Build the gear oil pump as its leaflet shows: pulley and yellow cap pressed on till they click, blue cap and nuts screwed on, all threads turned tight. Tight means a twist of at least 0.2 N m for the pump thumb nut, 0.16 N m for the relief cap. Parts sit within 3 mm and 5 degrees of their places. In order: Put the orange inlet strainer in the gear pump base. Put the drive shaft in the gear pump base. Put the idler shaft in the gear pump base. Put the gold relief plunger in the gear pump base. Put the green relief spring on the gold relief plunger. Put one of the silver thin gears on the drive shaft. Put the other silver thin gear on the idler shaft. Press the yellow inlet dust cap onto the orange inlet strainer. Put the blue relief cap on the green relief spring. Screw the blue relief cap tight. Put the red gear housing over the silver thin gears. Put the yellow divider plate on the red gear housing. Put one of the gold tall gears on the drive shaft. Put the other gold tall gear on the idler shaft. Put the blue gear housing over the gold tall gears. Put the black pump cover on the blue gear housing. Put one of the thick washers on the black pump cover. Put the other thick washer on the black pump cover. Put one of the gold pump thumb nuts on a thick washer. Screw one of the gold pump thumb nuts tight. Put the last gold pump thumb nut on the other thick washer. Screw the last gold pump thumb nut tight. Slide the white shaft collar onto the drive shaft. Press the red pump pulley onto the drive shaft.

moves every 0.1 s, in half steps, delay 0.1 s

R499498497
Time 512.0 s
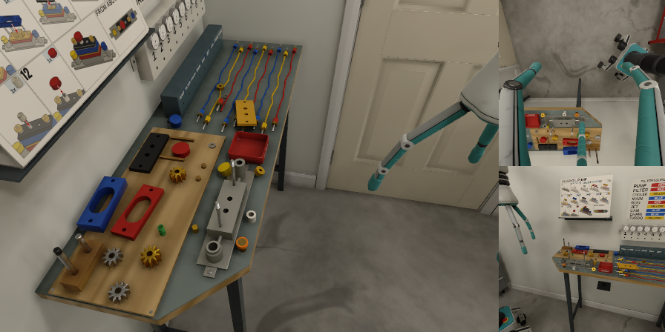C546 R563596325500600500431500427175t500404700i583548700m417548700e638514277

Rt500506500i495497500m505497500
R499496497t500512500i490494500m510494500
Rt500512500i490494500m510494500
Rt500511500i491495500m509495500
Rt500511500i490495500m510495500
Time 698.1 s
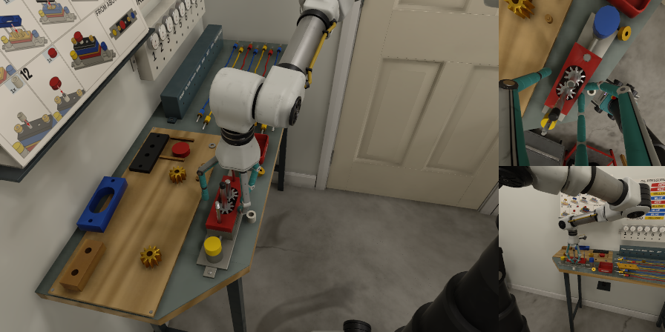C546 R489657372496600502597505478055t500424699i510506698m487506698e549560437

R509484505499506502500
R510470515499514502500i504503502m500503502
R517458539496530503500i505507504m502507504
R525452564495546502500i506510504m503509504
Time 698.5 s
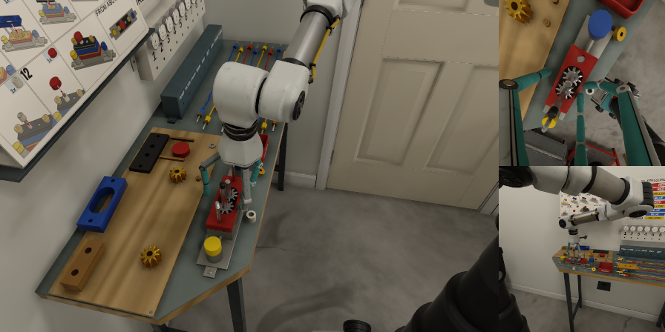C546 R491654375495600502596505471058t500424699i514507700m486508700e553558440

R533448589491566500500i501503501m501502501
R533448602490580501500i498498498m500497498
R523464579493562501500i497496498
R514482542496534500500m499498499
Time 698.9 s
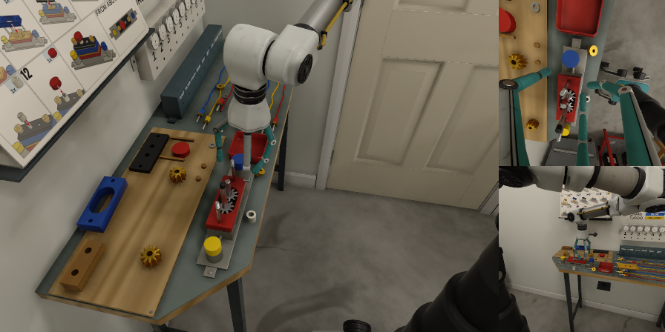C546 R496646391494600498576504435059t500424699i514509700m488508700e569552448

R504494509
hold
hold
R504490534496530498500
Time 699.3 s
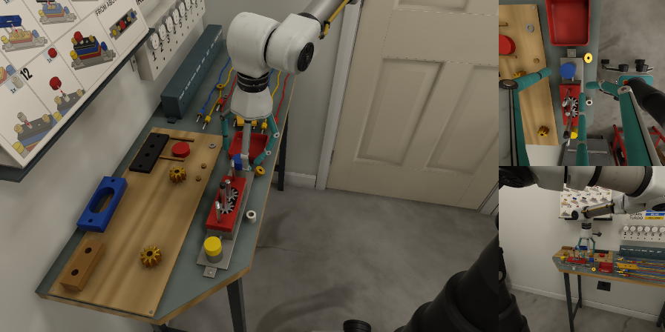C546 R496645392495600498573502432058t500424699i513508700m487508700e570552449

R505482571494560499500
R503480604490586497500
R500486612490592497500
R492494612489594494500
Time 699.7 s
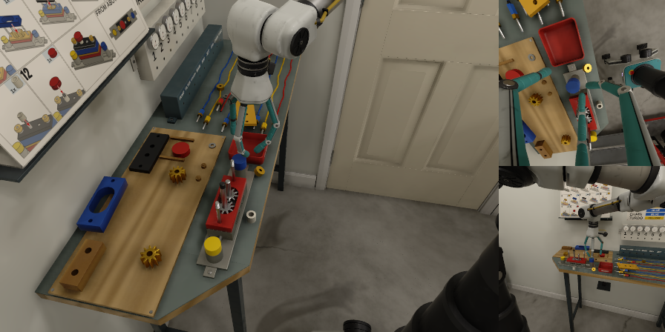C546 R496643404495600496546499411058t500424699i513508700m487508700e576550451

R485500610490594492500
R482506609490596492500
R479512609492596493500
R480518608492594493500e502494501
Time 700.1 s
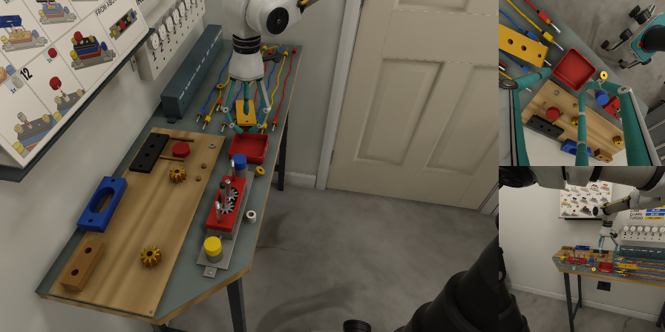C546 R493644426495600492484491402058t500424699i513508700m487508700e583548452

R480520608492594493500
R481524610491594491500
R481526610491594491500
R483530611491594491500
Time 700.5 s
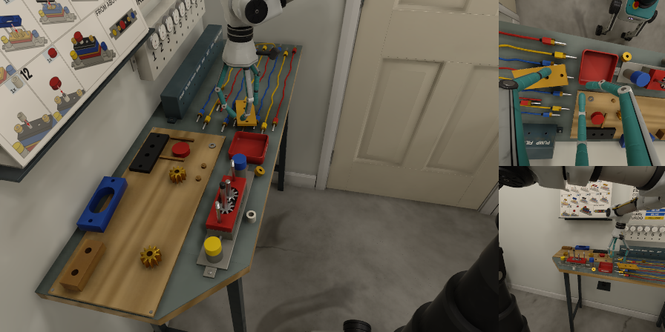C546 R489649445495599489433488426058t500424699i513508700m487508700e581548452

R484530609491592491500
R486534604491590491500
R490536597491584491500
R492534578495568493500
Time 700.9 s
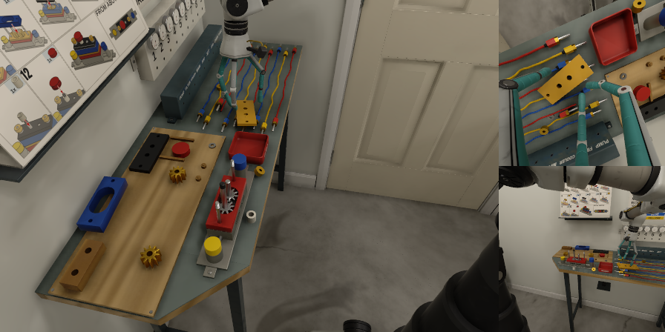C546 R486654461495599486406490466058t500424699i513508700m487508700e576551451

R495530554497550494500
R498520529499528497500
hold
hold
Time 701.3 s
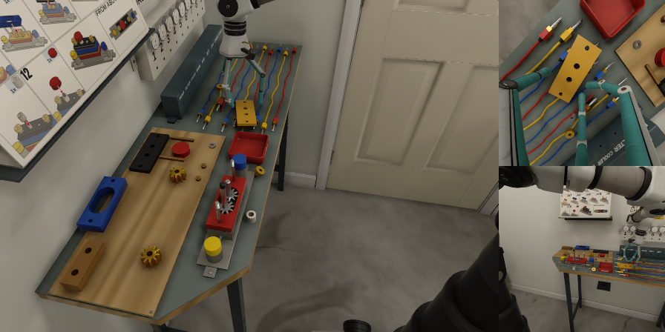C546 R485659471494599485400493495058t500424699i513508700m487508700e570555448

R502496496
hold
R502496496500500500500
hold
R502496496
hold
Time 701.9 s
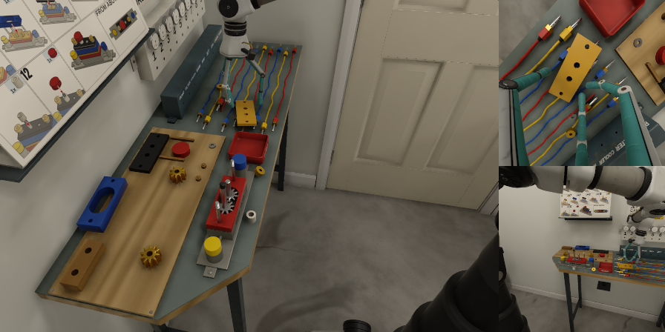C546 R485659471494599485400493495058t500424699i513508700m487508700e570555448

hold
R500506496
R498516495503502499500
R499524493e481510492
R499524493
R501518494500500500500
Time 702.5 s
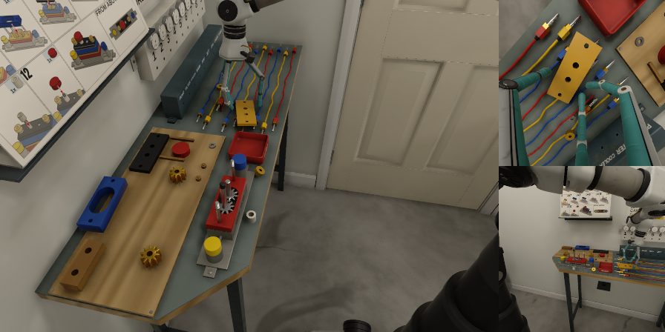C546 R484663470494599486400493495058t500424699i513508700m487508700e569556447

R500510496
R506504497
R509500496
hold
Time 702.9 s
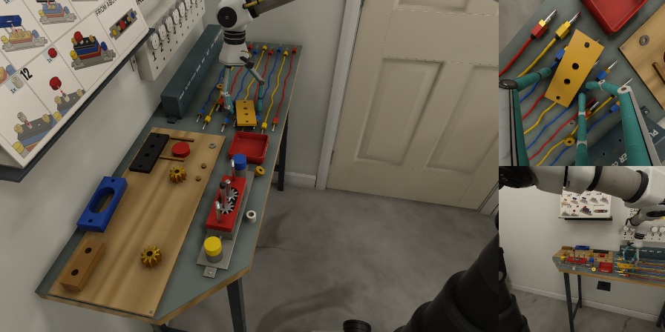C546 R484665470494599485400493495058t500424699i513508700m487508700e568556447

hold
hold
hold
Rt500525501i492495500m508495500
hold
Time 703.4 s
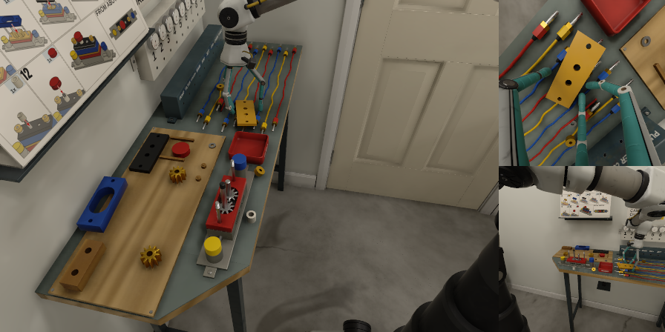C546 R485665470494599485400493495057t500425699i513508700m487508700e569556447

Rt500521500
Rt500519498i495496499m504496499
Rt500523498i493493498m506492497
Ri491488496m508488495
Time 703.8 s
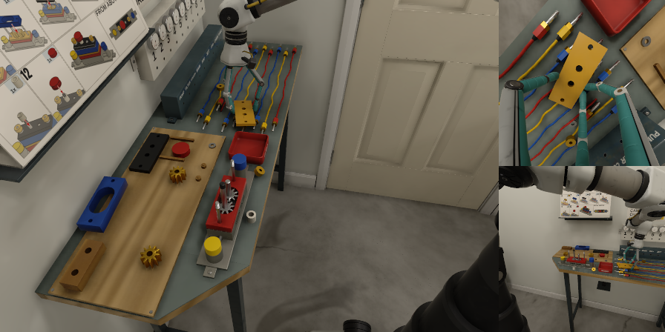C546 R485665470494599485400493495040t500444699i508508701m492509701e569556447

Ri489483494m509482493
Ri488478491m510477491
Ri488475490m511473490
hold
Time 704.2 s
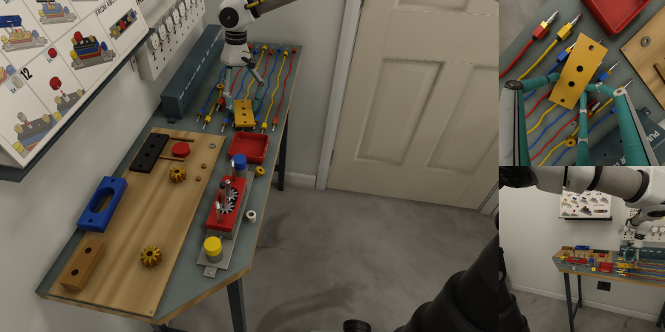C546 R485665470494599485400493495037t500443699i507506701m493507700e569556447

hold
hold
hold
hold
R502494496
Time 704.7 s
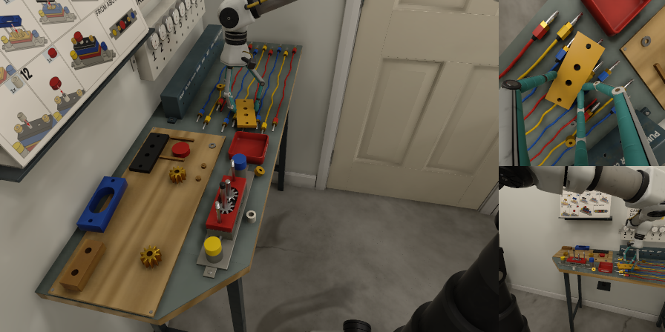C546 R485665470494599485400493495037t500438699i506501699m493501699e569556447

hold
hold
R503478490
R501460478501502498500
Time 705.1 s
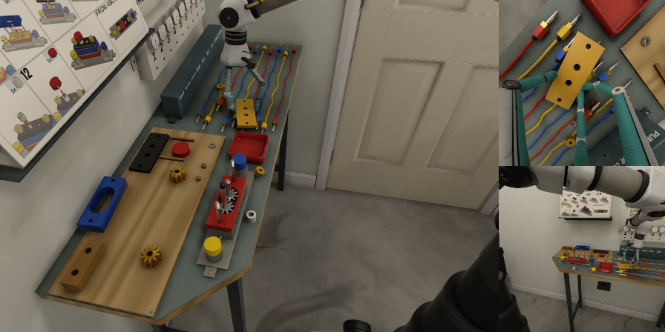C546 R485665470494599485400493495037t500438699i506501699m493501699e569556448

R499438456501504498500
R494426431501506498500
R492422414504508497500
R492424402504508497500
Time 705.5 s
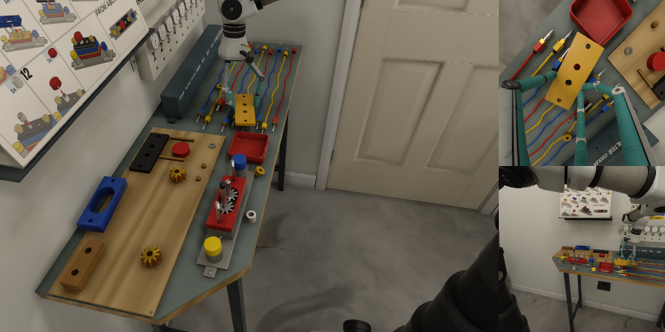C546 R484654460494599487400494498037t500438699i506501699m493501699e574552450

R490426397504508497500
R490432392502508496500e503478504
R489436391502510496500e495478502
R490440390502510496500
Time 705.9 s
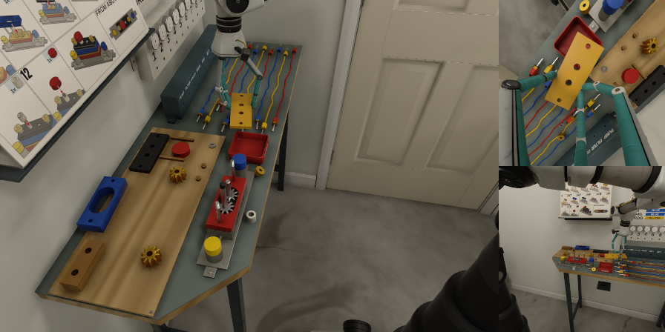C546 R483643443495599490400495503037t500438699i506501699m493501699e576548451

R490446385503510495500
R490450385503510495500
R489458382503510495500
R488464380502510496500
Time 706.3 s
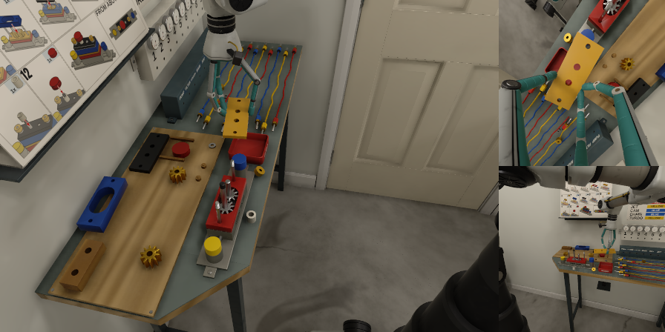C546 R481634424497600492400498509037t500438699i506501699m493501699e572546450

R489470378504510497500
R490476376504510497500e449506481
R490482376504510497500e444506478
R487488377502510496500e435504473
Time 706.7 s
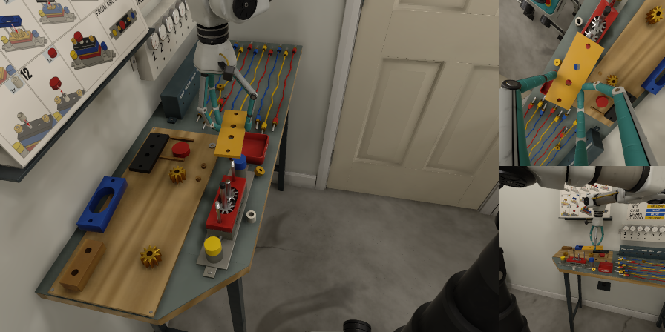C546 R479631406498600494401499515037t500438699i506501699m493501699e565547448

R489498378502510496500
R490502385504510497500
R493508405504508497500
R494514431
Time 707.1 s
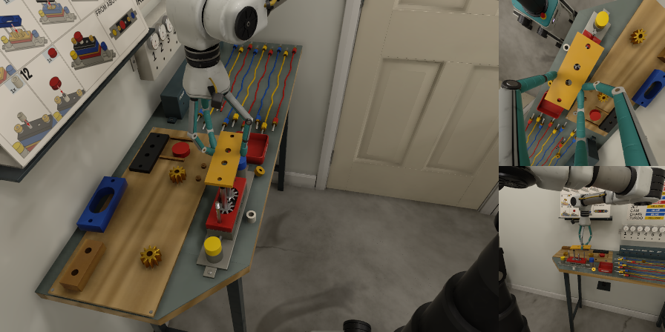C546 R477631384499600497402500521037t500438699i506501699m493501699e551550441

R499510461
hold
hold
hold
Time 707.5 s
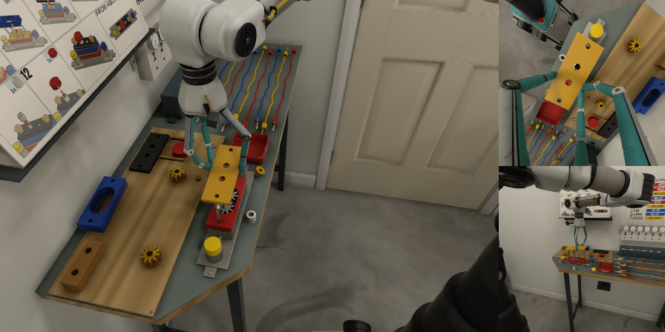C546 R477633380500600497402501522037t500438699i506501699m493501699e548551439

R501498498500502500500
hold
hold
hold
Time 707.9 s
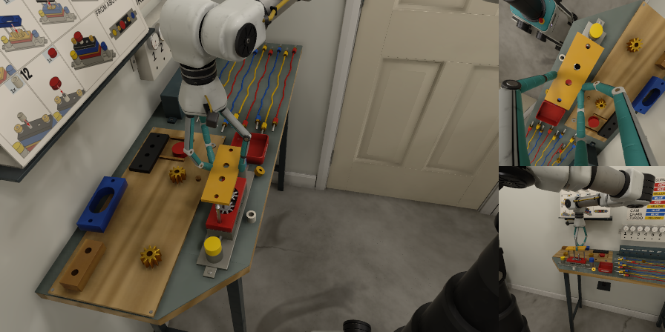C546 R477633380500600497403501523037t500438699i506501699m493501699e548551439

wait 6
R501480498
R501464498497500501500
R502466501490500501500
R504484502483502502500
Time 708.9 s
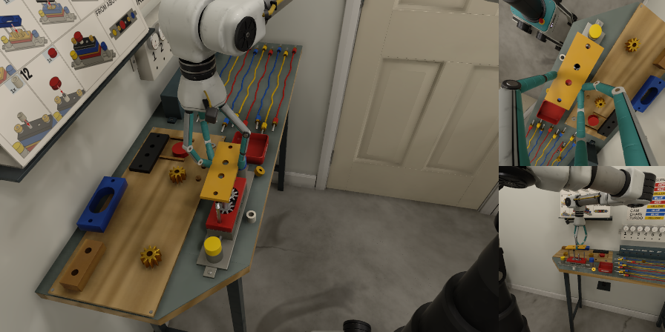C546 R476629380499600496403500523037t500438699i506501699m493501699e549550440

R503514504483502502500
R504534502487502500500
R503530499
R502516496
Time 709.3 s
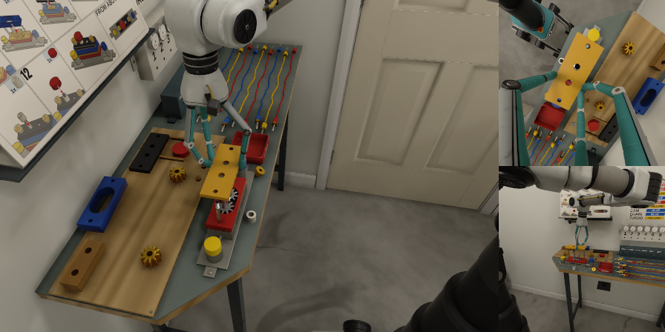C546 R477632380499599487403502524037t500438699i506501699m493501699e552551441

hold
R502498496
hold
hold
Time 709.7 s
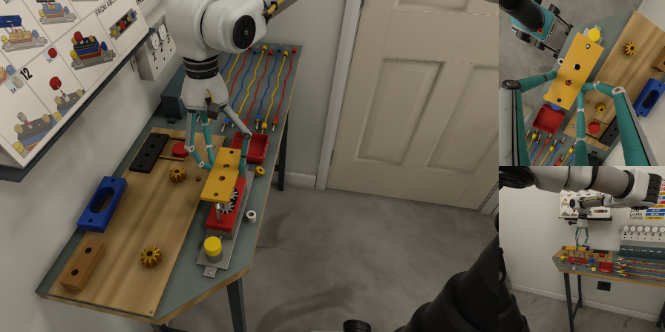C546 R477634380499599487403502524037t500438699i506501699m493501699e552552441

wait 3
R504498497
R504502497
R505506496
R504508497
R502510496
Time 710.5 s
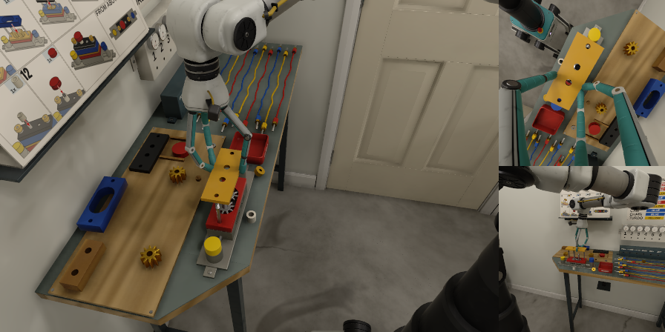C546 R477635380499599487403502524037t500438699i506501699m493501699e552553441

R501510498
R499510497
R499510497
R499510497
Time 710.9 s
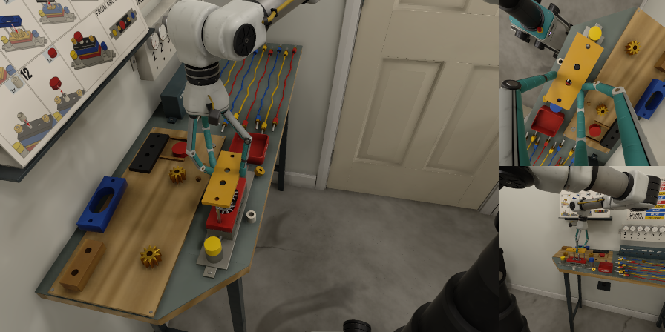C546 R477637380499599487403502524037t500438699i506501699m493501699e552554441

R501510498
R501510498
R502510496e502498501
R502510496
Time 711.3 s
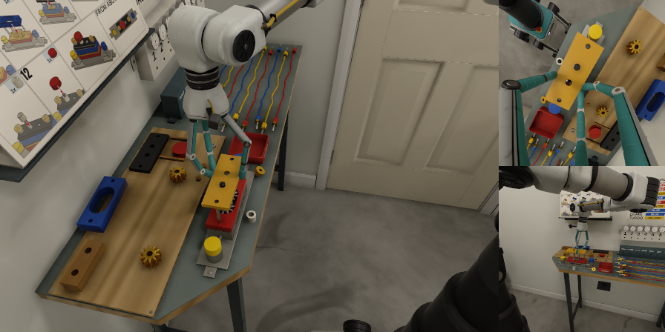C546 R477640380499599487403502524037t500438699i506501699m493501699e552555441

R502508496
R502508496
R504510497
R503510499
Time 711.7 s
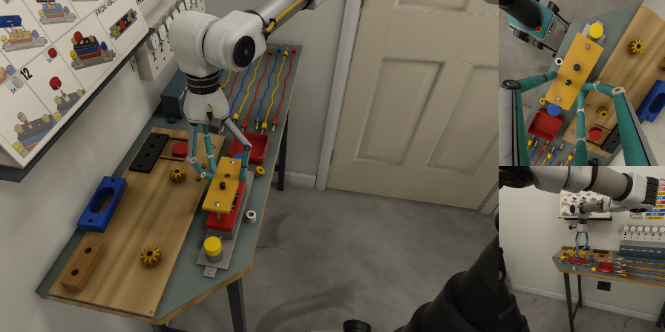C546 R477642380499599487403502524037t500438699i506501699m493501699e552555440

R501510498
R501510498
R502510496
R502508496
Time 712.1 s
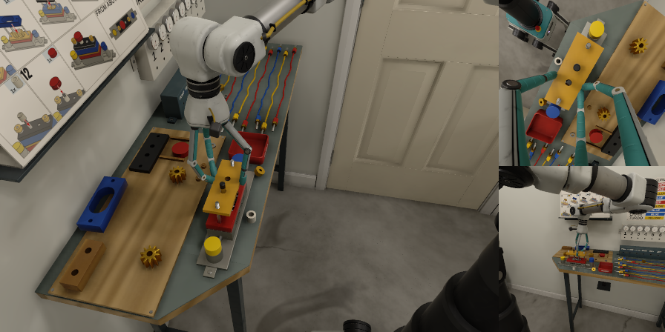C546 R477644380499599487403503524037t500438699i506501699m493501699e552556440

hold
hold
hold
R502510496
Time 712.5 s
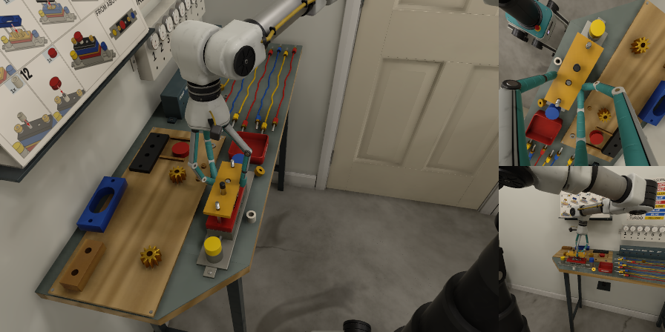C546 R477645380499599487403502524037t500438699i506501699m493501699e552556440

R502526496
R502540496
R502544496
R502538496
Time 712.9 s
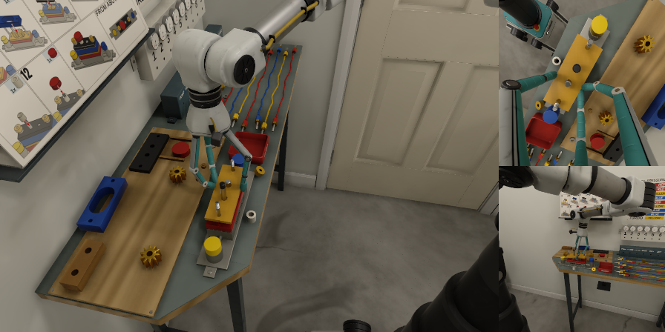C546 R477651380499599487403503524036t500438699i505501699m494501699e552559439

R502526496
R502514496
hold
Ri500506501m500506503
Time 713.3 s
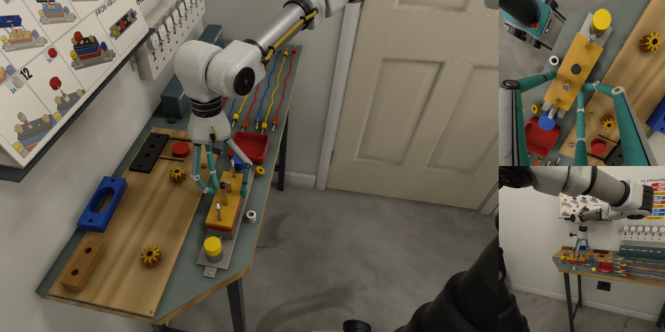C546 R476654380499599487403502524036t500437699i506500699m494500698e551561438

Ri500509501m500509504
Ri500510502m500511505
Rt500483500i507508501m493509502
R492496502501500503500t500473498i513505500m488505499
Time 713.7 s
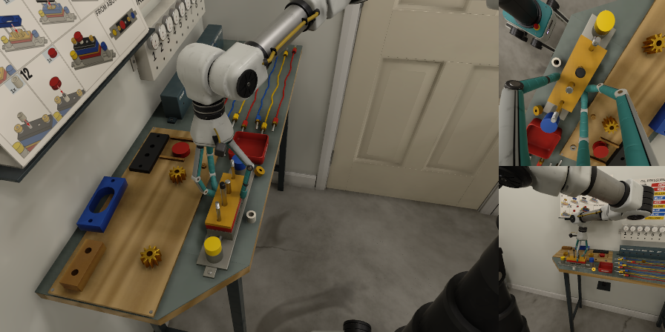C546 R478655379500599487403503523043t500443700i507511701m493512702e552561438

Rt500470496i510500499m492499497
R501498498t500480497i502495499m498495498
Rt500499501m502494499
Rt500508503i497496500
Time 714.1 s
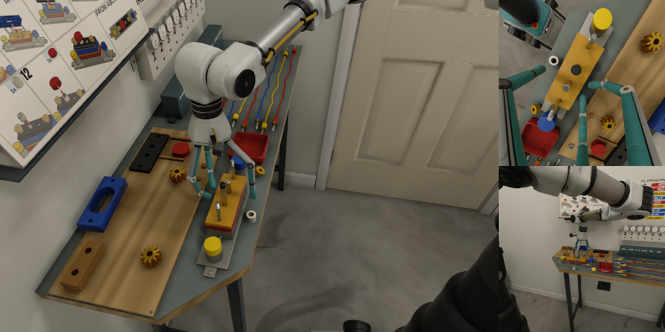C546 R477655380499599487403502523070t500412696i516511700m485511700e552561438

Rt500511503i498498500
Rt500506501
hold
Rt500501500
hold
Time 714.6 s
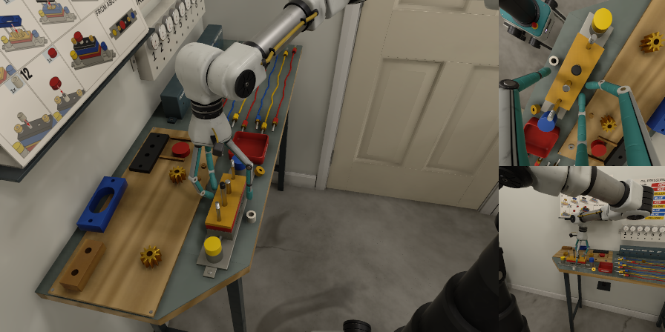C546 R477655380499599487403502523058t500424700i513508700m487508700e552561438

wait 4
R498498499t500505500i513507500m487507500
R496494498t500511500
R496478491501502498500t500512500
R493456480502504496500t500512500
R485430457505508491500t500512500e458474481
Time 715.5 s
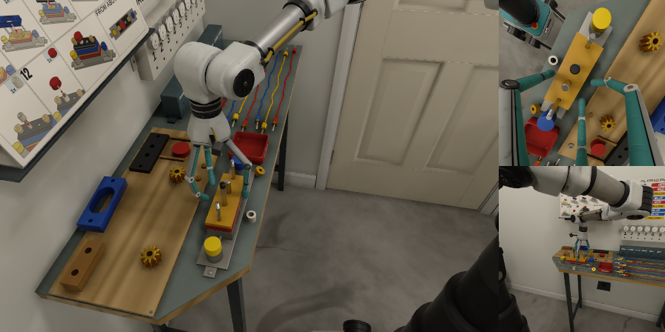C546 R476654380499599487403502524070t500434700i525514700m475515700e551561438

R472412439508512489500t500502500i496498499m504498499e434468466
R452408428509512487500t500505500i489494497m511494497e411466447
R433420431511510488500i501500500m499500500e402468433
R415454438511504492500t500511500m496502501
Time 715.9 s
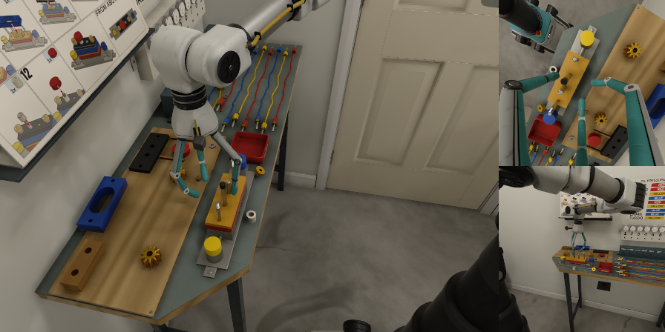C546 R471640370505599491405507530055t500443700i519511698m480511698e537555430

R406494442511502497500t500512500
R407536436510504503500t500512500i502502500
R413564425509508509500t500512500
R432578413508512511500t500512500
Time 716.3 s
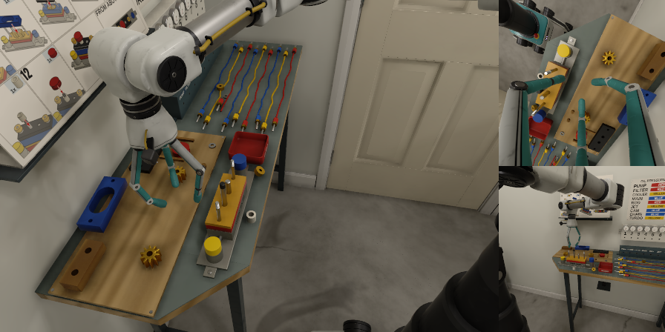C546 R455639360507600497406508533055t500457700i526515700m474515700e522557414

R448578408505514512500t500502499i498499499m502499499
R468568421504512509500t500506498i490494497m510494497e471536432
R481556444502510508500t500503500i501500500m500501500
R491532470m497502501
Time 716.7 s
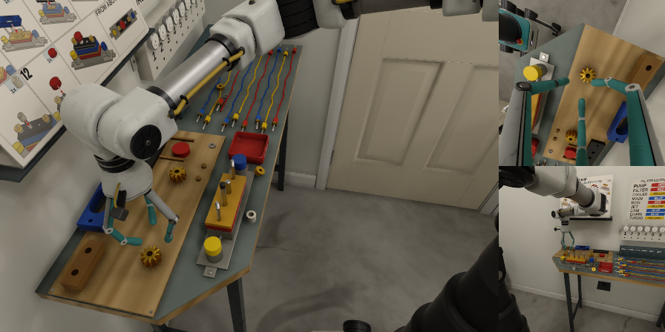C546 R446653346502600500408502540041t500466698i520512698m480511698e516563400

Rt500498501i505503502m495503501
R503502495t500502500i502501500m497501500
Ri501500500
hold
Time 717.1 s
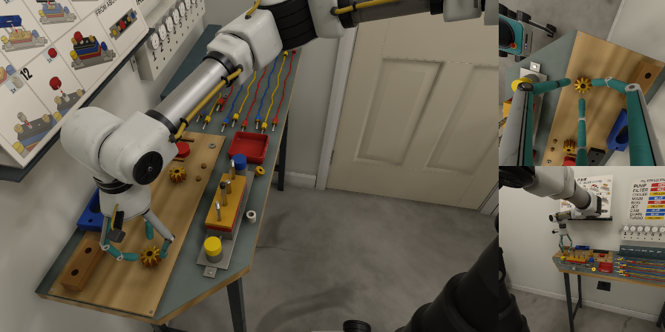C546 R445656344500600500409500542047t500468699i525515699m475515699e516565399

hold
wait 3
R500506500500502500500
R500516500
R500524500
